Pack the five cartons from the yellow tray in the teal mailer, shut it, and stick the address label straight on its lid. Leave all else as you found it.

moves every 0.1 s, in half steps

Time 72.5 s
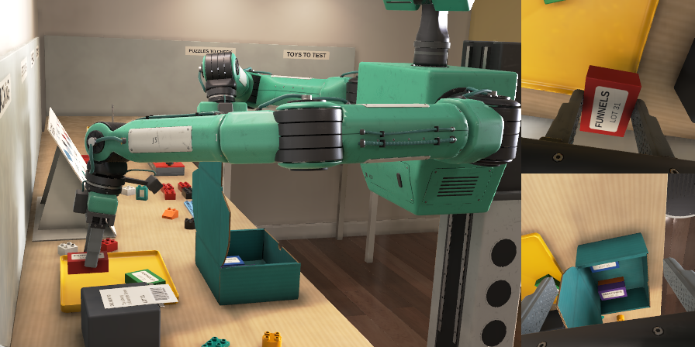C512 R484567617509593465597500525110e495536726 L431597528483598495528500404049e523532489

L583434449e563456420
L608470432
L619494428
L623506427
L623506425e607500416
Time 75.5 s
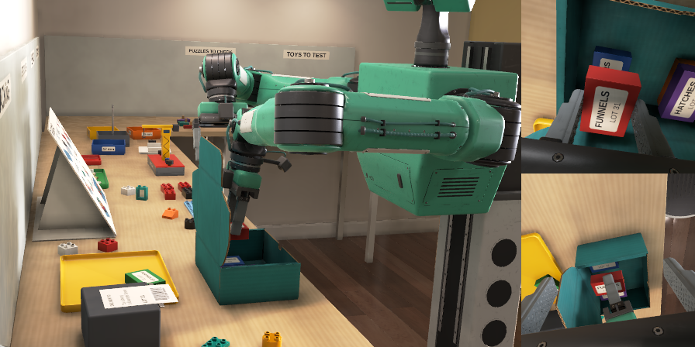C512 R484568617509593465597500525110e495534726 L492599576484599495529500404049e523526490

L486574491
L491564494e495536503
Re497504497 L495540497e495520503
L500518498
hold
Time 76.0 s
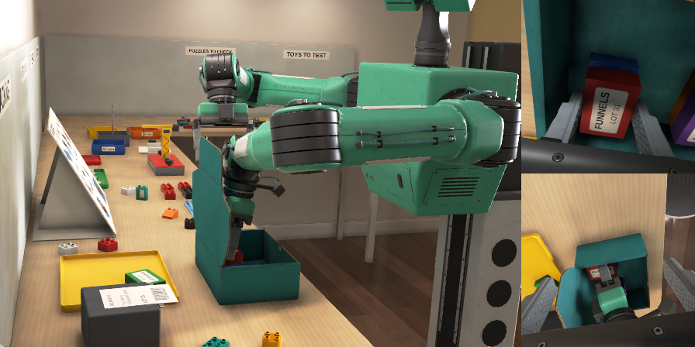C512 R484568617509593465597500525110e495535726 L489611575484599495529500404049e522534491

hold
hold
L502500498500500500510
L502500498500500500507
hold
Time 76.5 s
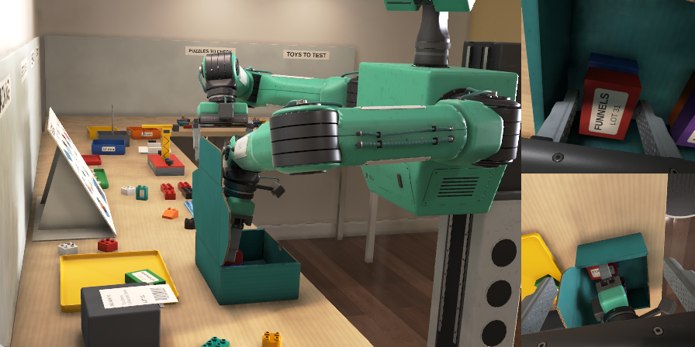C512 R484568617509593465597500525110e495535726 L489611575484599495529500404056e522534491

hold
L502494498
L506476499
L511454498
L520426484500508502500
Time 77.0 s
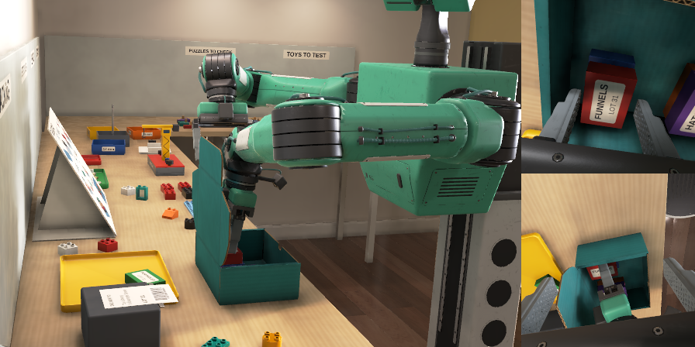C512 R484568617509593465597500525110e495535726 L491605575484599495529500404056e522531490

L529414461502516502504e538448451
L536436424502530502500e566462418
L537468389501542504500e596480393
L535492371501548504500
L536500367499548504500
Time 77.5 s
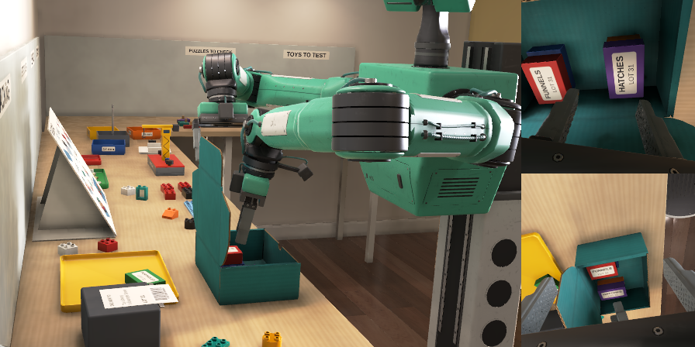C512 R484568617509593465597500525110e495535726 L498594551480598502497502400060e542524468

L536502369499548504500
L535502371499550506500e646512416
L535502373499550506500e649510431
L529502371499550504500e643514446
L504502374499548504500e612514468
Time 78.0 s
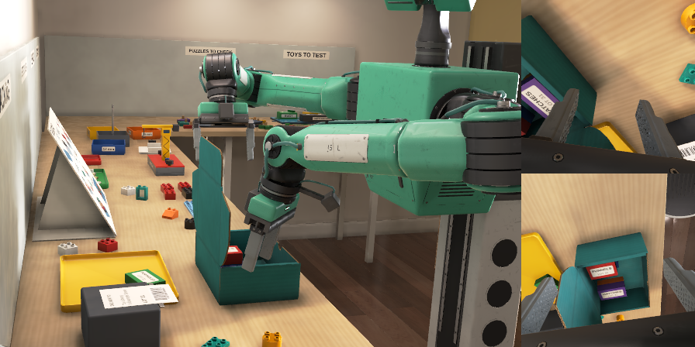C512 R484567617509593465597500525110e495535726 L506595517479597512454501411060e580527446

L472500381499548504500
L428500412497540503500
L391498447498528502500
L373502490498520500500
L374506523498516502500e376496542
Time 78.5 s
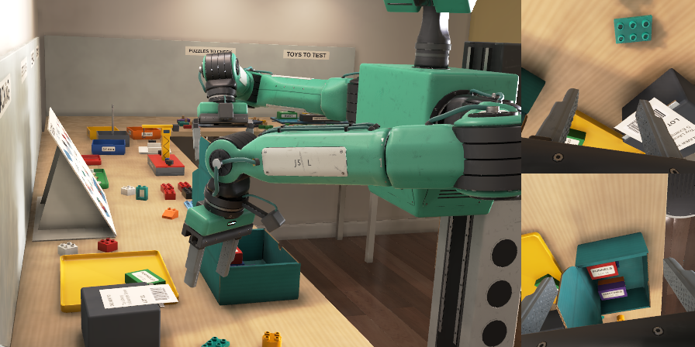C512 R484568617509593465597500525110e495535726 L482596502482597518431501428060e577529447

L388512561500514502500e374498551
R503498503 L406516589500512502500e380506557
L425522614498512502500e385512564
L441524624498512502500e397510567
L451526626500510502500e402514572
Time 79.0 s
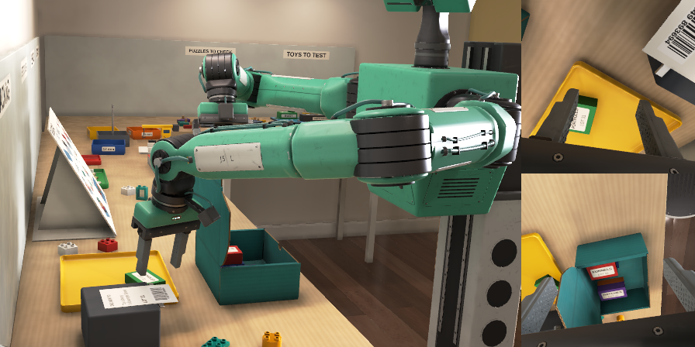C512 R484568617509593465597500525110e495535726 L461601527484597520423500436060e548530462

L456522615500508502500e417518567
Re498492500 L467516591500506500500e433516559
L478510563500506500500e458510542
L491506531e476508525
hold
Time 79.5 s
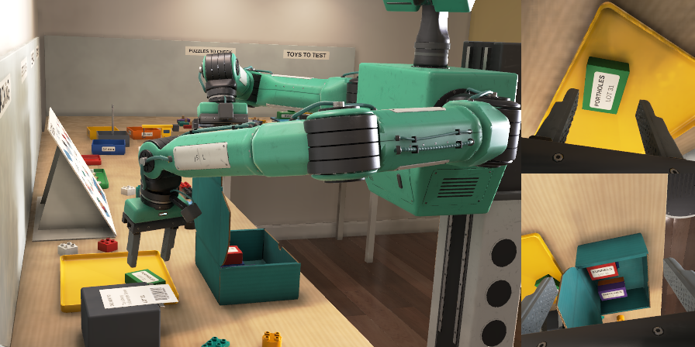C512 R484568617509593465597500525110e495535726 L454605544485597520420500440060e534532475

hold
hold
L499512506
L497528514502500502500
L494544517
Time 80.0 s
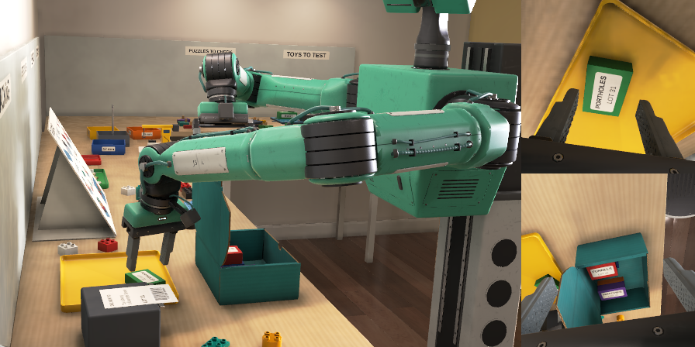C512 R484568617509593465597500525110e495535726 L453609546484596521420500439060e533534476

L495552515
L495546513500500500500
L496532507500500500496
L499516504e494506509
L502506502500500500496
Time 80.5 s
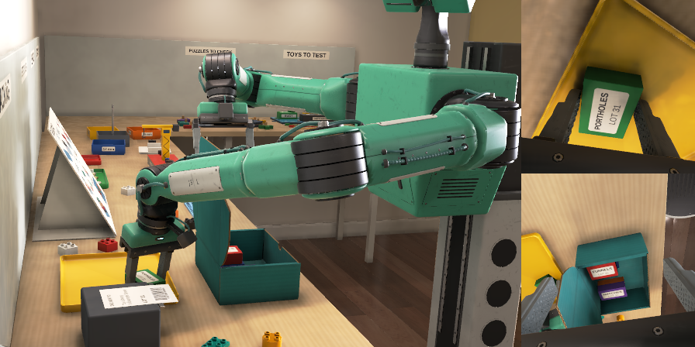C512 R484567617509593465597500525110e495535726 L452618549484597521420500439055e530540479

L502498500500500502496
hold
L500498498500500500496
hold
L502498500500500500496
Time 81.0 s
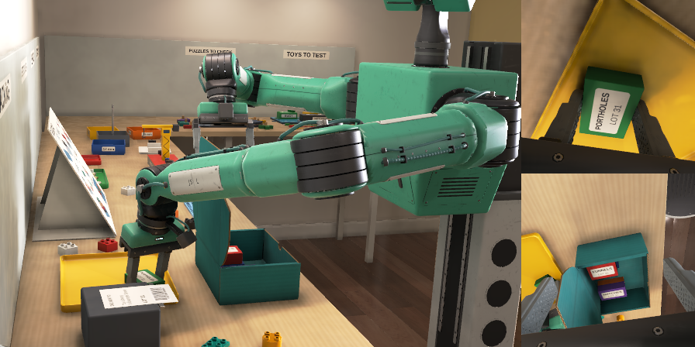C512 R484568617509593465597500525110e495534726 L452618549484597521420500439050e530539479

hold
L502498498500500500496
L502498498500500500505
hold
L502494500
L502476500
L502452498
L505418495
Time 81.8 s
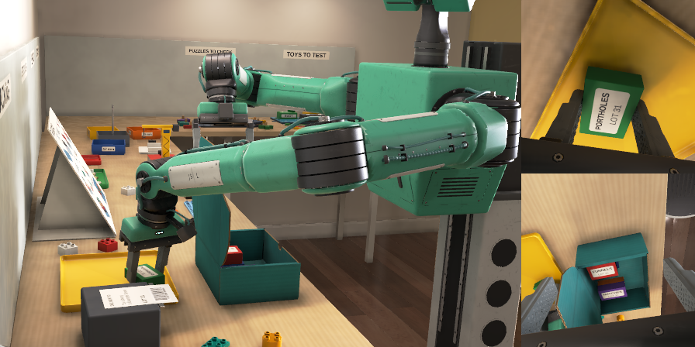C512 R484568617509593465597500525110e495534726 L452614549484597521420500439049e531537479

L509396486e514450485
L524410448500498500500e535456463
L541440411500496500500e561474440
L551472384502496500500e577488429
L552490377502496500500e583496433
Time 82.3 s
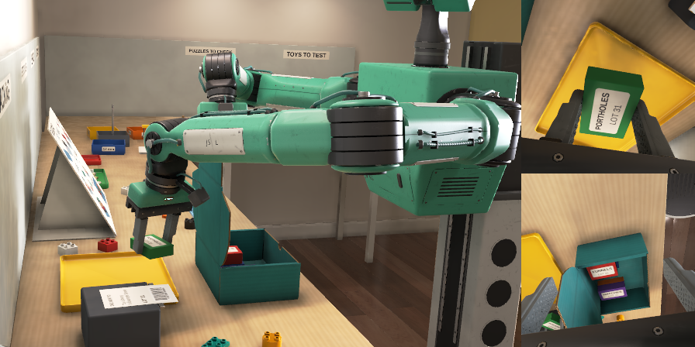C512 R484568617509593465597500525110e495534726 L459595532483596521422500438049e543528466

L553498375500496500500
L556498377498494498500
L569500386498492498500
L583500404500488500500e604502450
L606500446500484500500e606494456
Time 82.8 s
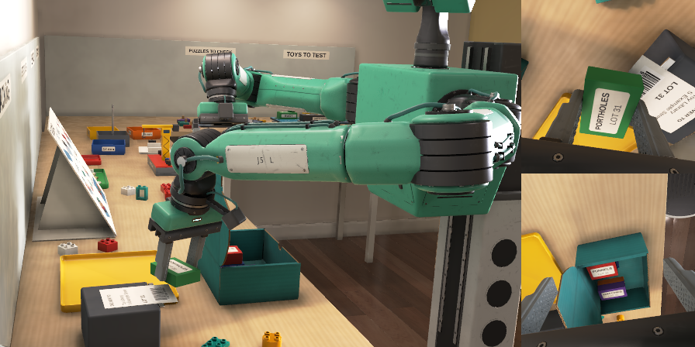C512 R484568617509593465597500525110e495535726 L474596502482596520426500433049e568529450

L620498494500478500500
L618500539500472498500
L607498569500468498500
L585498595500460498500
L558498614500452498500e457490511
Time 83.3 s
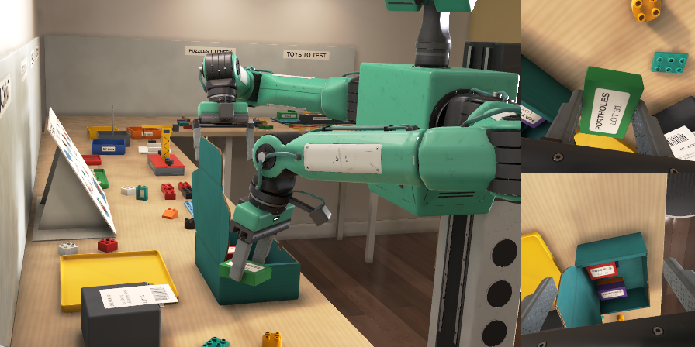C512 R484567617509593465597500525110e495535726 L503595511477596514447500415049e586529444

L529500627502446498500e406486526
L507500633502442498500e369486544
L496500634502440498500e348492564
L492498634502440500500e341494585
L493498630502440500500e349498597
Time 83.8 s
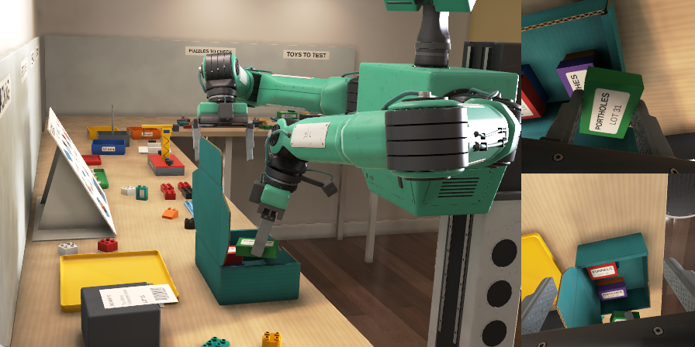C512 R484568617509593465597500525110e495535726 L506596544474597501496500400049e554526458

L494496620502444500500e365502607
L497498594502456500500e399504592
Re497502495 L498498563502470500500
L502498529502484500500
L502500509
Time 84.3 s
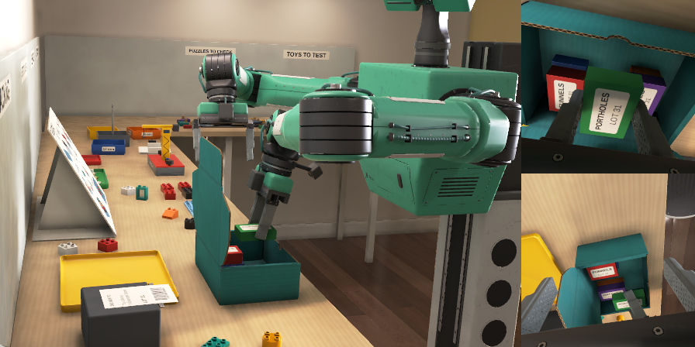C512 R484568617509593465597500526110e495535726 L505596565475597493529500404049e531527478

hold
hold
L502498498
hold
L502506498
L504522499
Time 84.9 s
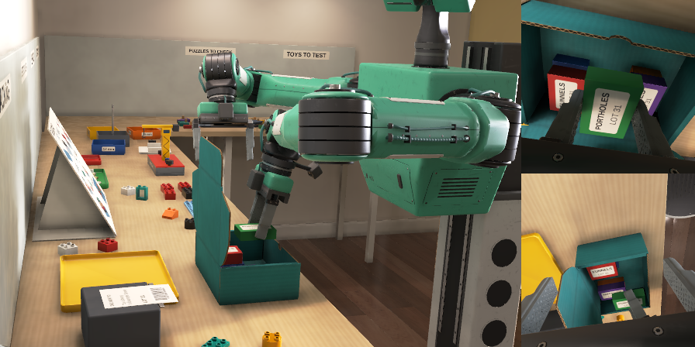C512 R484568617509593465597500525110e495535726 L505596565475597493530501404049e531527478

L506546499
L506568499498500500500
Re497502497 L508578502e492544510
L508578502e494544507
Re497502497 L506562501e497538505
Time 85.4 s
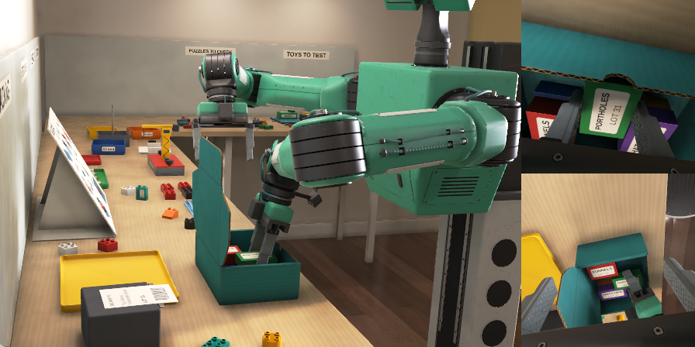C512 R484568617509593465597500525110e495534726 L506612566475597492530500404049e529537480

L506542499e499530504
L504522499e500516500
hold
hold
hold
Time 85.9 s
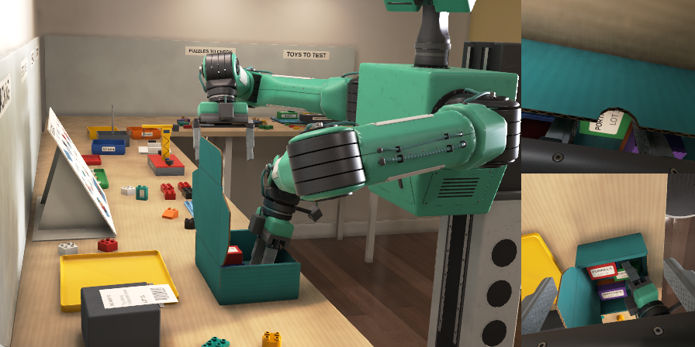C512 R484567617509593465597500525110e495535726 L506618566475596492530500404049e529541481

L502504498500500500510
L502504498500500500507
hold
hold
L502496498
L500480498
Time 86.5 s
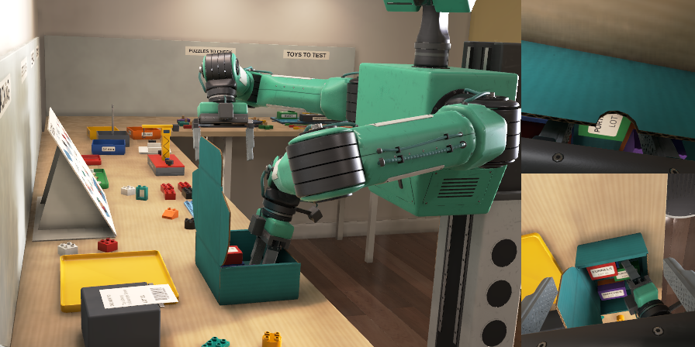C512 R484568617509593465597500525110e495535726 L506619566475597492530500405056e529541481

L500460500
L500430500
L498406500e507438489
L497392497
L497394497
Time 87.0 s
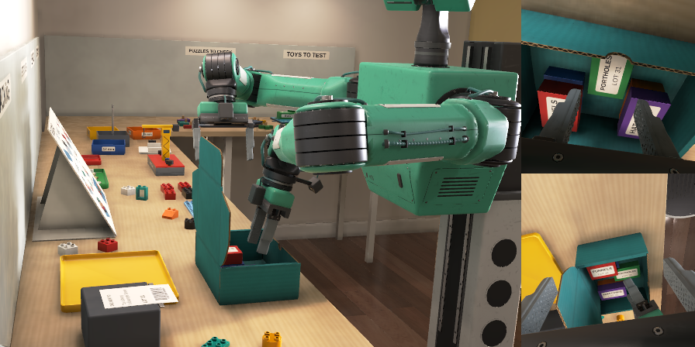C512 R484567617509593465597500525110e495535726 L505600566475596492530500405056e530529479

L500418500
L500444500
L500472498
hold
hold
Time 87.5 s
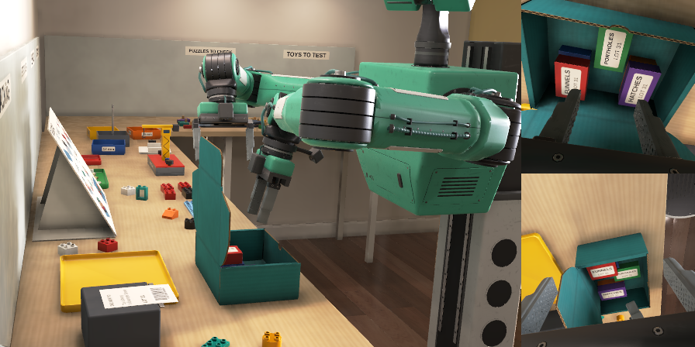C512 R484568617509593465597500525110e495535726 L505587565475596492530500404056e532522478

hold
hold
hold
L502500500
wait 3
B497502500
B487507501
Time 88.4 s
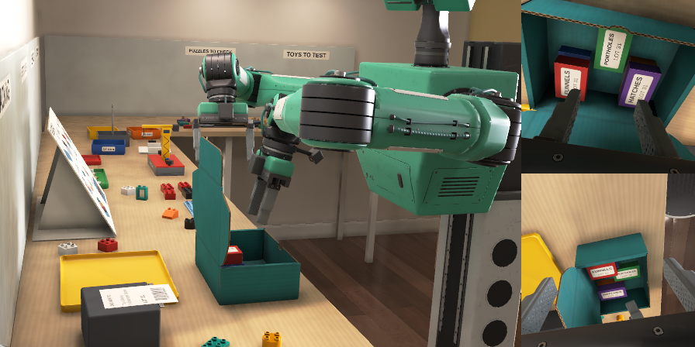C512 R484568617509593465597500525110e496535726 L505588565475597492530499405056e532522478

B474515501
B461522502
B452526502
B448528502
B450528502
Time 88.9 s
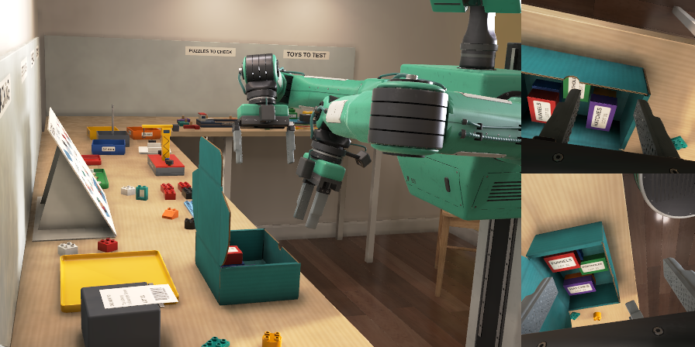C512 R510567611509593465597501526110e517534720 L532587559475596492530500405056e555522473

B456525502
B465519502
B478512501
hold
hold
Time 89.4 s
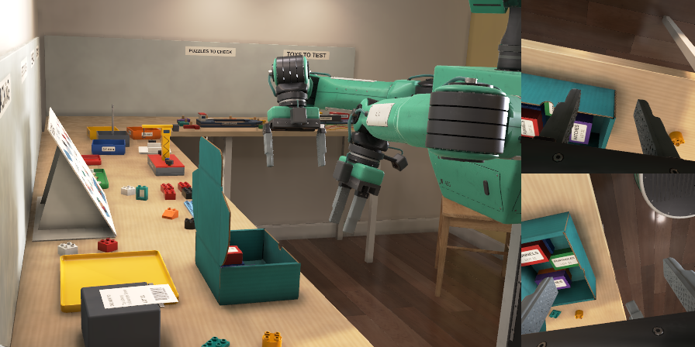C512 R524567607509593465596501526110e534535716 L546587555475596492531500405056e573522469

hold
hold
hold
hold
hold
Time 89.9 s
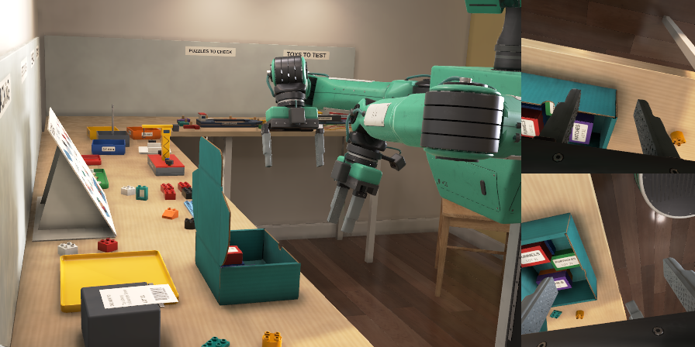C512 R524567607509593465596501526110e534535716 L545587556475596492531500405056e573522469

hold
R485498503 L495494487500512500507
R468496507 L486486472502526502523
R442496513 L472478453501544504500
R418496518 L463472436501560504514
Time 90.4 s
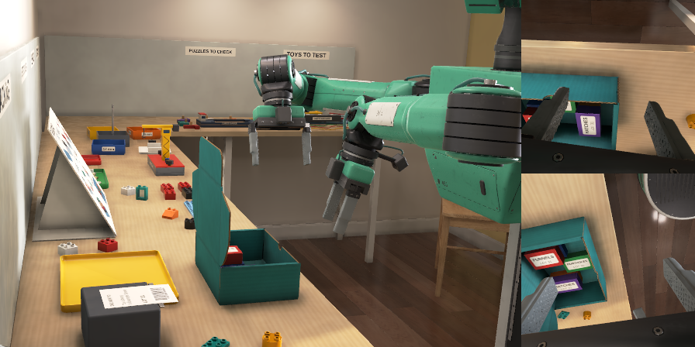C512 R516567609509593465596500527110e534535716 L542585551473596497513500401079e579522462

R401496521 L457468427503570505500
R392496523 L454464422503576507509e589504434
R396498524502502500500 L454466422503578507500e580504446
R405498522 L454464422501576506508
R429498517 L456464422501576506500
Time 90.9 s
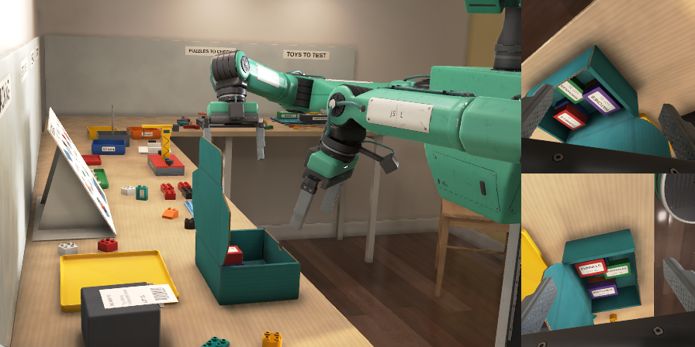C512 R488567616510593465597500526110e531536712 L528576529475595520444502417110e599523447

R452498512e489494485 L458466423501578506500
R478498505 L459466425501576506500
R493496503 L464470430501568506500
L474476445501554504500
R502498500 L482484463501538504500
